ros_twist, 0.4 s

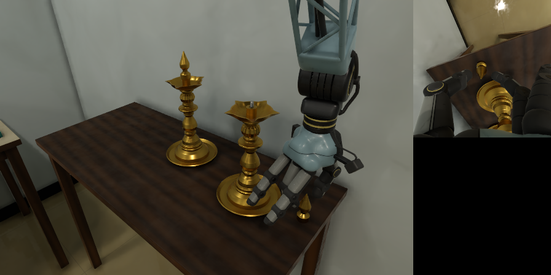R 761 -133 78, 0 0 -100, -100 7 0, 42, tips 0 -34 176, 30 122 160, 0 31 178, -30 125 157. Camera 345 -462 522, 40 77 -50, 88 -48 -4

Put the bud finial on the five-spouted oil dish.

twist: {linear: {x: 0.000, y: -0.002, z: -0.063}, angular: {x: -0.02, y: 0.01, z: 0.00}}
gripper: {position: 0.042}
thumb: {thumb_x: 0.000, thumb_y: 0.000, thumb_z: 0.000}
index: {index_x: 0.000, index_y: 0.000, index_z: 0.000}
middle: {middle_x: 0.000, middle_y: 0.000, middle_z: 0.000}
ring: {ring_x: 0.000, ring_y: 0.000, ring_z: 0.000}
